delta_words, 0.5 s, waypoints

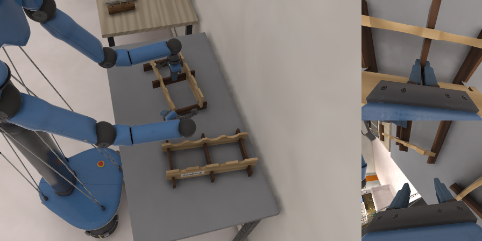R -35 1201 789, -36 68 64, 62 68 -38, 62. L -12 1287 1109, 0 100 0, -35 0 94, 11. Base. Camera 1383, 2 84 54, 100 -2 0

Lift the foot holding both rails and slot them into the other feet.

R left 1 tipaway 0 L left 1 down 18 tipaway 0 close 11
